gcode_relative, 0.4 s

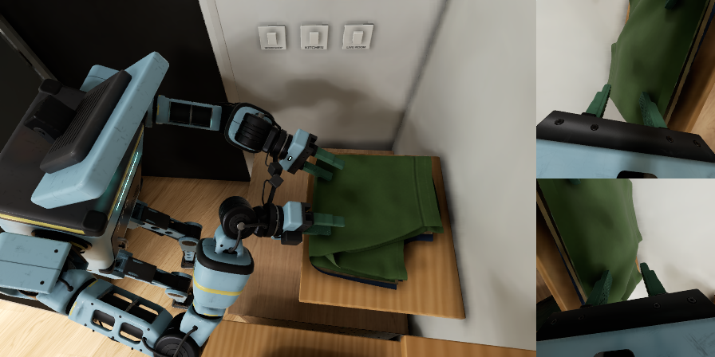R 676 -95 1145, 91 14 -40, 41 -2 91, 50. L 677 48 1145, 89 -21 -40, -40 2 -92, 51. Base. Camera 639 -375 1817, -15 50 -86, 99 11 -10

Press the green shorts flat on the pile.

T1 G91 G1 X-0.1 Y0.1 Z-3.4 A0.0 B0.0 C0.0 S50.5
T2 G91 G1 X0.0 Y0.0 Z-3.3
